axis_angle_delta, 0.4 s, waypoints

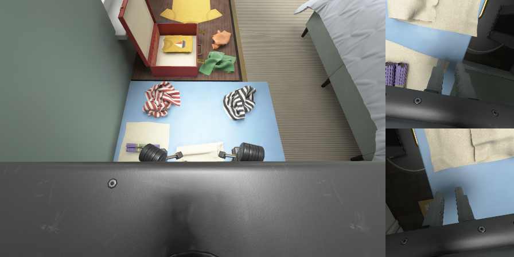R 253 -194 863, 0 5 -100, 100 4 0, 20. L 245 129 864, 0 -5 -100, -100 -4 0, 18. Base. Head 0 66. Camera 109 0 1618, 41 0 -91, 0 -100 0

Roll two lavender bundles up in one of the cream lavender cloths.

right position: -0.7 4.2 -2.8; rotation: -0.63 0.01 0.77 4.6
left position: -1.9 -6.2 -2.9; rotation: 0.57 0.01 0.82 4.2
base: 0.0 0.0 0.0
